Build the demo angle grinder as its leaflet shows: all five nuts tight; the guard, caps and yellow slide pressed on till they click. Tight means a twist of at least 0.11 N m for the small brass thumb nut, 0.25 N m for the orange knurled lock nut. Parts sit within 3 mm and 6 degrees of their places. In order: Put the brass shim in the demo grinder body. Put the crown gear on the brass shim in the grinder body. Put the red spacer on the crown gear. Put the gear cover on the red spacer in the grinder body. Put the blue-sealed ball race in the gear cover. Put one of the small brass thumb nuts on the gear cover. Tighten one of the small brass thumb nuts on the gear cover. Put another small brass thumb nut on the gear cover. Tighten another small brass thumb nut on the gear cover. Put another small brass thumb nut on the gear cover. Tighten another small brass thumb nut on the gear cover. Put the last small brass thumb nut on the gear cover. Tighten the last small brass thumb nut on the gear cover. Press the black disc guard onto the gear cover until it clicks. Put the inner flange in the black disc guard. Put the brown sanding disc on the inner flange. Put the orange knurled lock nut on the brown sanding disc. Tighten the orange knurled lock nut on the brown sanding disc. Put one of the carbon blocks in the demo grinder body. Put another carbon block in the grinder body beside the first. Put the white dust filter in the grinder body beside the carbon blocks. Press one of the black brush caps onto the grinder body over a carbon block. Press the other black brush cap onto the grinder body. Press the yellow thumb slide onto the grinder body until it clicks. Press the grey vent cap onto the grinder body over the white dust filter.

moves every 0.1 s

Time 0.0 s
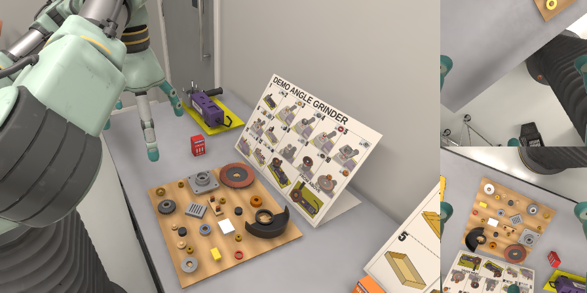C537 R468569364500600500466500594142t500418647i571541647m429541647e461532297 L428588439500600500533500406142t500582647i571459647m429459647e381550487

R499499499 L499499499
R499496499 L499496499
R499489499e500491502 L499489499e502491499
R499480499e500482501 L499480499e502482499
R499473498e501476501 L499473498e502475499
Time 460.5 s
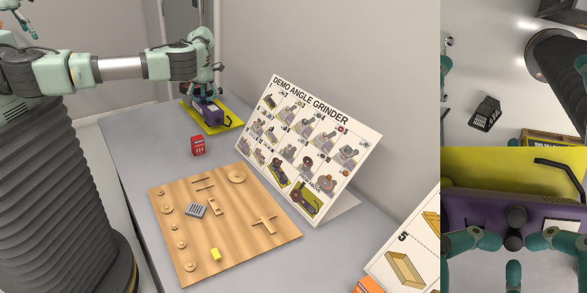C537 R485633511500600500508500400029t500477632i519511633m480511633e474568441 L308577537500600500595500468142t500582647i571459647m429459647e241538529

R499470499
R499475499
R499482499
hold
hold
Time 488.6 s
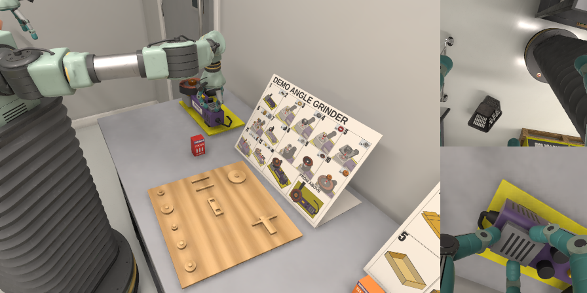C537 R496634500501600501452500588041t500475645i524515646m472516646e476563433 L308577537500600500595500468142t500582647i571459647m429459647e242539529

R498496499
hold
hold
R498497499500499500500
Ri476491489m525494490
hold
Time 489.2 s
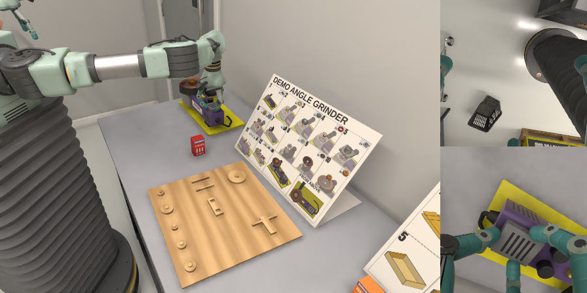C537 R496634500500600500451500587042t500474645i524515646m472516647e476563433 L308577537500600500595500468142t500582647i571459647m429459647e241539529

Rt500506498i482493493m520495494
Rt500502499i494498498m507498498
Rt500499500i501500500m499500500
Rt500498500i502501500m498501500
Rt500497500i502502500m498502500
Rt500496500i503502500m498502500
Rt500491501i507504500m494505500
Rt500491501m495504500
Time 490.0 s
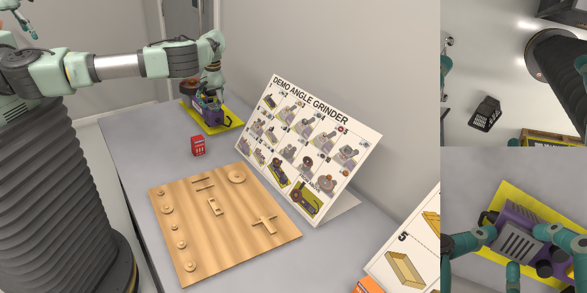C537 R496634500500600500451500587053t500468646i529518647m467518647e476563433 L308577537500600500595500468142t500582647i571459647m429459647e241539529

Ri505502500m498502500
Rm501499500
R499496499t500498500m502499500
R499484499
R498469499t500495500i504502500m497502500
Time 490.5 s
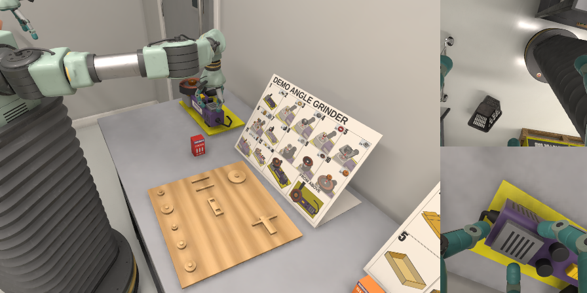C537 R496632500500600500451500587062t500461646i534520647m466520647e476562433 L308577537500600500595500468142t500582647i571459647m429459647e242539529

R495454496
R490447493
R479450485
R470459478
R465472474
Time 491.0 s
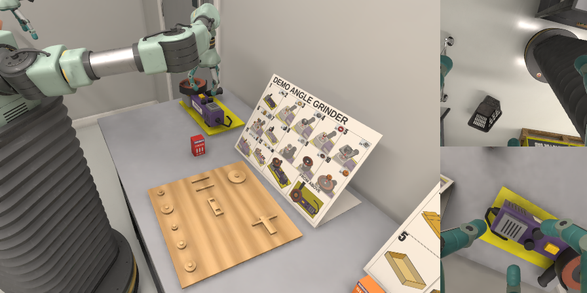C537 R489611495501600500451500587070t500457646i537522647m463521647e476555425 L308577537500600500595500468142t500582647i571459647m429459647e242539529

R466483474
R471492479
R478497485
R487498491
hold
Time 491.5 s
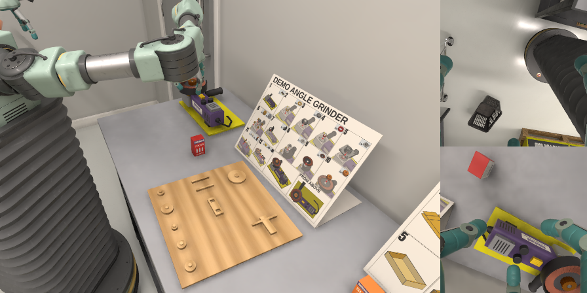C537 R478607487501600500451500587070t500457646i537522647m463522647e476556416 L308577537500600500595500468142t500582647i571459647m429459647e242539529

hold
hold
hold
hold
hold
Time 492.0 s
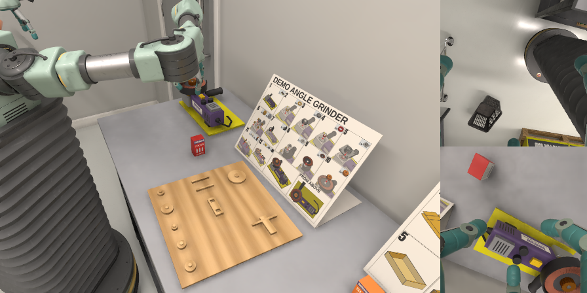C537 R478607486500600500451500587070t500457646i537522647m463522647e476556416 L308577537500600500595500468142t500582647i571459647m429459647e242539529

hold
hold
hold
hold
hold
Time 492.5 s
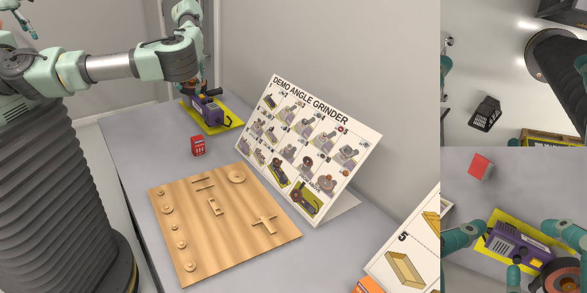C537 R478607486500600500451500587070t500457646i537522647m463522647e476556416 L308577537500600500595500468142t500582647i571459647m429459647e242539529

done
